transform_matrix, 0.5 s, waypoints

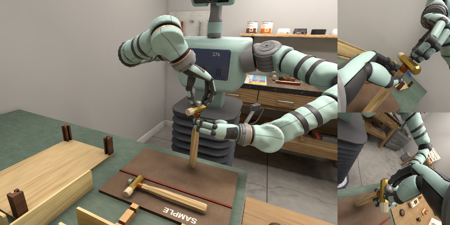R 455 76 1093, -4 2 -100, -62 78 4, 21, tips 13 22 104, 20 54 105, 5 56 105. L 457 79 1030, -27 -96 0, -96 27 -12, 10, tips 15 -29 105, 19 -53 105, 5 -50 105. Base. Camera 993 224 1260, -85 -39 -35, -42 91 3
right matrix: -0.780 -0.624 -0.037 0.455 -0.625 0.780 0.020 0.076 0.016 0.039 -0.999 1.093; gripper: 0.021; thumb: 0.013 0.022 0.104; index: 0.020 0.054 0.105; middle: 0.005 0.056 0.105
left matrix: -0.114 -0.957 -0.267 0.457 0.028 0.265 -0.964 0.079 0.993 -0.117 -0.004 1.030; gripper: 0.010; thumb: 0.015 -0.029 0.105; index: 0.019 -0.053 0.105; middle: 0.005 -0.050 0.105
base: 0.000 0.000 0.000

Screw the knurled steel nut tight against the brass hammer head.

right matrix: -0.956 0.293 0.005 0.456 0.293 0.956 0.029 0.075 0.003 0.030 -1.000 1.092; gripper: 0.000; thumb: 0.014 0.036 0.101; index: 0.019 0.047 0.103; middle: 0.005 0.048 0.103
left matrix: -0.113 -0.957 -0.267 0.457 0.026 0.265 -0.964 0.079 0.993 -0.116 -0.005 1.030; gripper: 0.000; thumb: 0.016 -0.053 0.094; index: 0.018 -0.041 0.101; middle: 0.004 -0.038 0.099
